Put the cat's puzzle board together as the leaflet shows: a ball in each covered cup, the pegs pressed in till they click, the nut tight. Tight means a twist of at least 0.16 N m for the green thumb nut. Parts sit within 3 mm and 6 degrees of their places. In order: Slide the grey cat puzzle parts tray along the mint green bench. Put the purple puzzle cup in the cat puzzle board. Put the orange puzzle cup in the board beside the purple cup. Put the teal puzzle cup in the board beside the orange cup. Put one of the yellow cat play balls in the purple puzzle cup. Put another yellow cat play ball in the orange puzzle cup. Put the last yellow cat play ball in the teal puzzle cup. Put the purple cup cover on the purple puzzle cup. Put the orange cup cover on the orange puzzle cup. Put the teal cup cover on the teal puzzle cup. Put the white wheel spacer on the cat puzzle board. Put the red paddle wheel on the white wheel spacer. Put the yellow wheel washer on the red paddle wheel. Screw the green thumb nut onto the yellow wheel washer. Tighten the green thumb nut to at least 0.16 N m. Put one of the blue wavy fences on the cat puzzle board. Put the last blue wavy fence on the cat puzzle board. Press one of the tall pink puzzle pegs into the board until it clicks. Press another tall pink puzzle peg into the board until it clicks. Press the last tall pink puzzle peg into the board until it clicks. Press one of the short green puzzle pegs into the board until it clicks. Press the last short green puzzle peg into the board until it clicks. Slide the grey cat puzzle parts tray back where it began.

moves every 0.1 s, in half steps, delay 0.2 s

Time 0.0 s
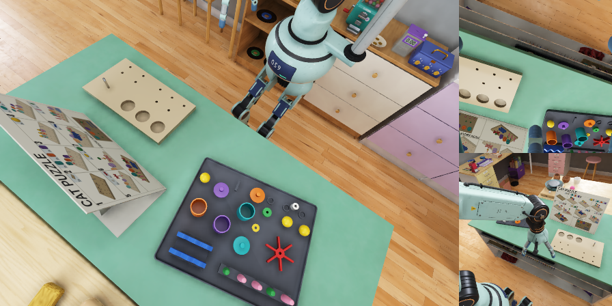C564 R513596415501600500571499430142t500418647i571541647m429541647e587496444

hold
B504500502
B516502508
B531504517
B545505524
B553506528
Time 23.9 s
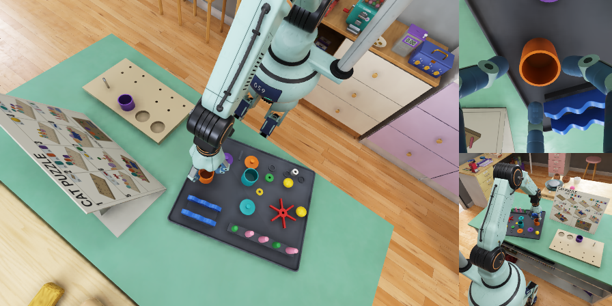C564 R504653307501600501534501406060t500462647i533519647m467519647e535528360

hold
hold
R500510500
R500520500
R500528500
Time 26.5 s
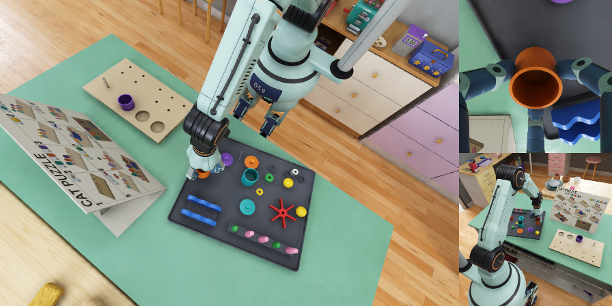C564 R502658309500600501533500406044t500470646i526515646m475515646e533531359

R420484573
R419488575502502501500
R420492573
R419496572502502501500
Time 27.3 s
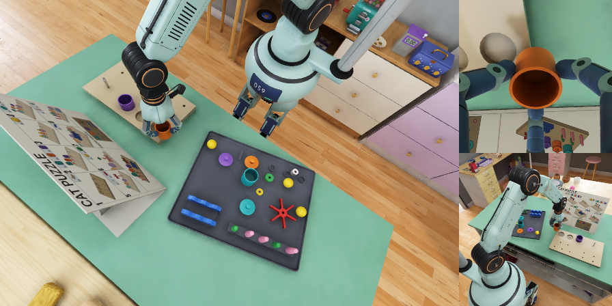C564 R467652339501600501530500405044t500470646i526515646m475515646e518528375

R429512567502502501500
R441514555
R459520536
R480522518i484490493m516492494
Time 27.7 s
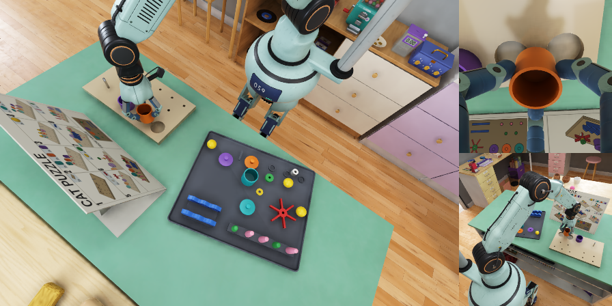C564 R448654356501600500529500404044t500470646i526515646m475515646e509532382

R492514505
hold
R500500500
hold
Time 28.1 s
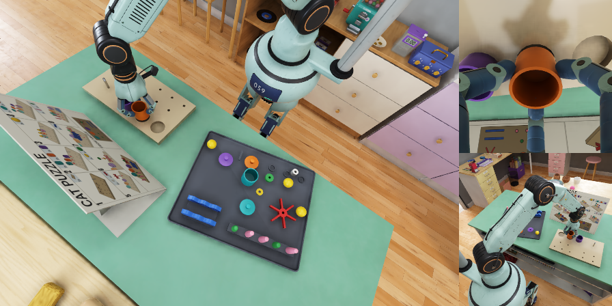C564 R444657359501600500529500404044t500470646i527515646m475515646e504536384

hold
R500504500
R498508499501500498500
R498510499
R500510500
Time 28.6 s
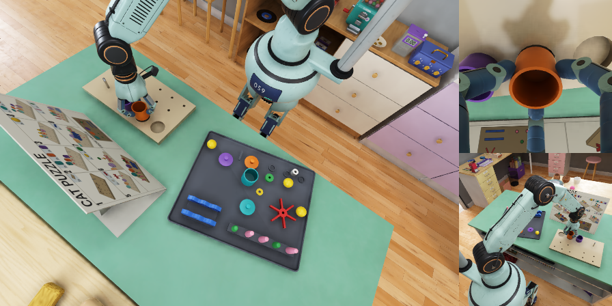C564 R444658359500600501529500404044t500470646i527515646m475515646e504536384

R502512501
R500512500
R500510500
R500510500
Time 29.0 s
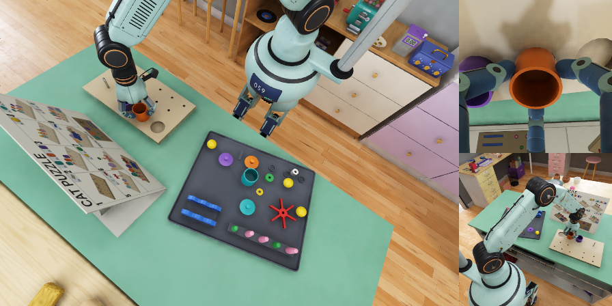C564 R444660359501600501529501404044t500470646i527515646m475515646e503538383

R500510500
R501510498
hold
R500502500
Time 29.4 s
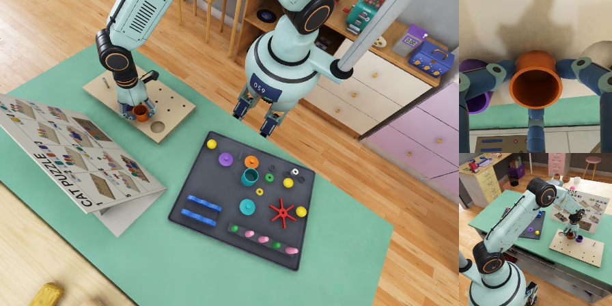C564 R444663359501600501529501404044t500470646i527515646m475515646e502539383

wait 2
Rt500506498i491495497m508495497
Rt500499500i499500500m501500500
Rt500498500i502501500m498501500
Rt500496500i503502500m497502500
Rt500492500i507504500m492504500
Ri507504500m492504500
Rt500496500i504503500m494503500
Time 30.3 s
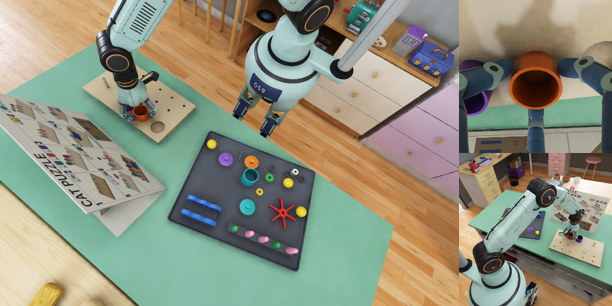C564 R444663359501600501529501404050t500466646i529516646m473516646e502540383

Ri501501500
hold
hold
R500488500
R502476501
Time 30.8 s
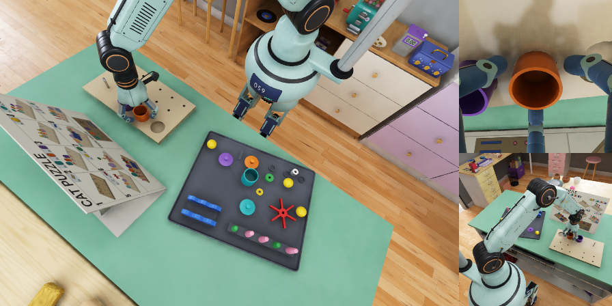C564 R444663359501600501529501404063t500461647i534520646m466520646e502540383

R505464499
R511456493
R533462480t500505499i495497499m505497499
R555474468t500501500i499500500m500499500
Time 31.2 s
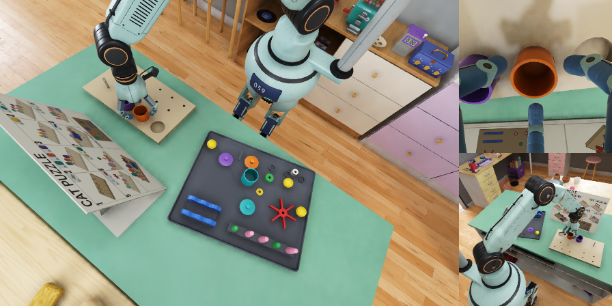C564 R445657359501600501529501404063t500461647i534520646m466520646e504537384

R573480458t500505499i493496499m506496499
R584484450499498497500t500499501i501501501m499500501
R592490448
R591492447
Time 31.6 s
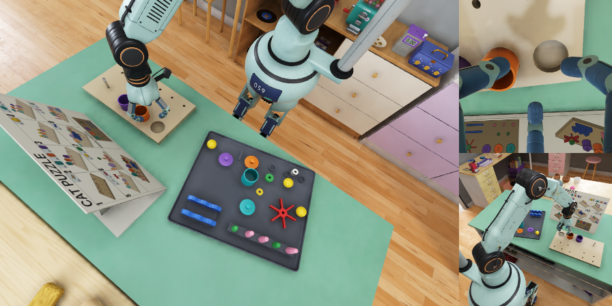C564 R458651351501600501529501404055t500464646i530518646m469518646e512529381

R591494447500498500500t500499500
R592496448
R592496448498498499500
R591498447
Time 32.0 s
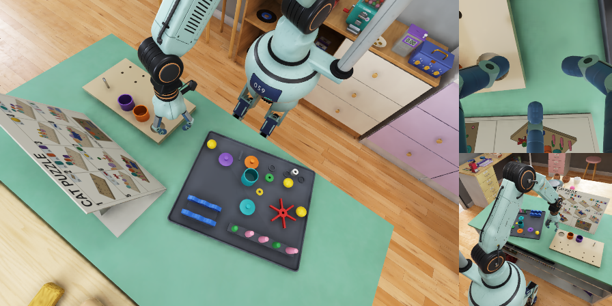C564 R478650340501600501530501405059t500462647i532519647m468518647e523523377

R592498448
R591500447498498499500
R591500447
R590502449
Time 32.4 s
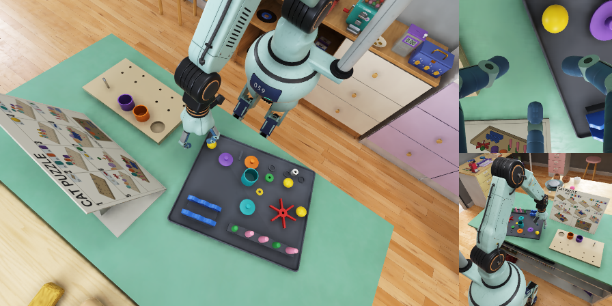C564 R498649329501600501531500405059t500462647i533519647m468518647e533519372

R592502448499498497500
R592504448
R591506447498498499500
R588508448
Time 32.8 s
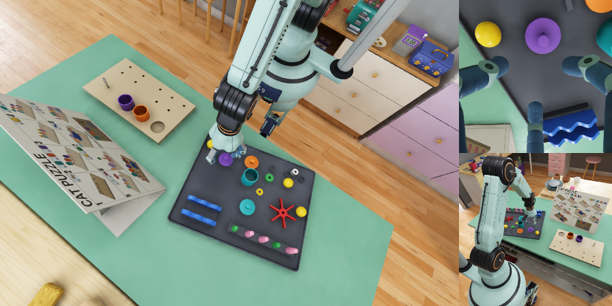C564 R518649318501600500532500405059t500462647i533519647m468518647e541518367

R582512454
R568514462
R544516473
R524520487
